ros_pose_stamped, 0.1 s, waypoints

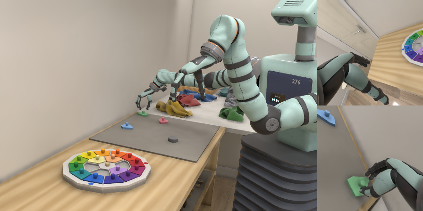R 252 -798 51, 0 1 -100, 92 -38 0, 27, tips 12 19 105, 20 59 105, 5 59 105. L 576 52 326, 0 0 -100, -100 0 0, 81, tips 13 10 103, 18 -89 104, 3 -89 105. Base. Camera 1074 734 504, -50 -83 -24, -87 50 8
right_pose: {position: {x: 0.2524, y: -0.7977, z: 0.0514}, orientation: {x: -0.832, y: -0.555, z: -0.002, w: 0.003}}
right_gripper: {position: 0.0266}
right_thumb: {thumb_x: 0.0122, thumb_y: 0.0194, thumb_z: 0.1046}
right_index: {index_x: 0.0201, index_y: 0.0586, index_z: 0.1054}
right_middle: {middle_x: 0.0051, middle_y: 0.0587, middle_z: 0.1050}
left_pose: {position: {x: 0.5756, y: 0.0521, z: 0.3262}, orientation: {x: -0.707, y: 0.707, z: 0.002, w: 0.000}}
left_gripper: {position: 0.0806}
left_thumb: {thumb_x: 0.0127, thumb_y: 0.0103, thumb_z: 0.1033}
left_index: {index_x: 0.0178, index_y: -0.0890, index_z: 0.1043}
left_middle: {middle_x: 0.0034, middle_y: -0.0895, middle_z: 0.1053}
base: {forward: 0.0000, left: 0.0000, turn_left: 0.000}

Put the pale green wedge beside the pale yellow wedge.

right_pose: {position: {x: 0.2522, y: -0.7978, z: 0.0511}, orientation: {x: -0.832, y: -0.554, z: 0.003, w: 0.002}}
right_gripper: {position: 0.0265}
right_thumb: {thumb_x: 0.0124, thumb_y: 0.0188, thumb_z: 0.1042}
right_index: {index_x: 0.0199, index_y: 0.0572, index_z: 0.1045}
right_middle: {middle_x: 0.0051, middle_y: 0.0585, middle_z: 0.1049}
left_pose: {position: {x: 0.5753, y: 0.0528, z: 0.3264}, orientation: {x: -0.707, y: 0.707, z: 0.002, w: 0.000}}
base: {forward: 0.0000, left: 0.0001, turn_left: 0.001}
